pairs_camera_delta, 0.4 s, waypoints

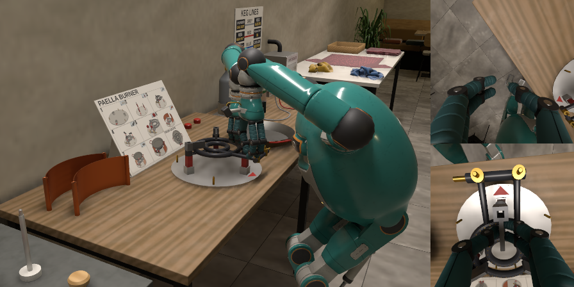R 81 -17 1539, -1 94 35, -49 29 -82, 1, tips 0 -11 145, 12 8 146, -12 8 146. L 92 20 1142, 1 95 31, -39 -28 87, 20, tips 0 19 146, 12 -18 147, -12 -19 146. Base. Camera 650, 1 -94 -34

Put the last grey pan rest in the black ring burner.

R: position x=-1 y=+9 z=+4 rotation rx=+0.1 ry=-0.1 rz=+0.1 grip=-1 thumb thumb_x=+0 thumb_y=+28 thumb_z=-16 index index_x=+0 index_y=-25 index_z=-14 middle middle_x=+0 middle_y=-22 middle_z=-12 | L: position x=+0 y=+0 z=+0 grip=-1 thumb thumb_x=+0 thumb_y=+0 thumb_z=-1 index index_x=+0 index_y=+0 index_z=+0 middle middle_x=+0 middle_y=+1 middle_z=+0 | base forward=+0 left=+0 turn_left=+0.0
